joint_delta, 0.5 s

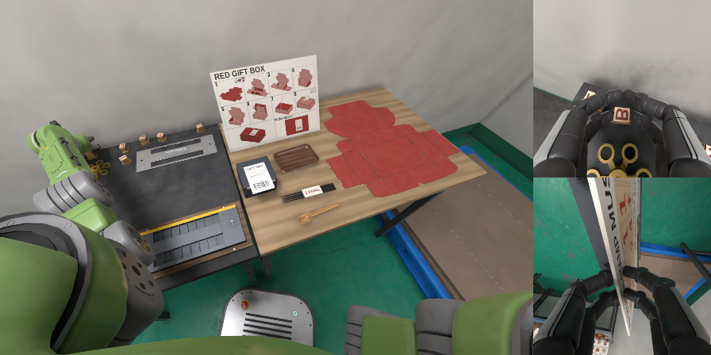R joints 101 -10 88 57 123 153 -13, 22 -666 1003, 5 -37 -93, 85 50 -16, 0, tips 18 -7 145, 18 7 146, -18 7 146, -18 -6 146. L joints 54 43 34 11 22 -52 93, 552 803 864, 49 51 -71, 72 -69 0, 0, tips 18 8 143, 18 -6 141, -18 -17 146, -18 17 146. Torso joints 621. Base. Head 8 55. Camera 103 10 1457, 57 8 -82, 14 -99 0

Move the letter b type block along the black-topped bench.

R499498503501498500499501t500525484i500464475m500466479r500537471 L501486535500508474507515t500507504i500490505m500502501r500498500 B500500500
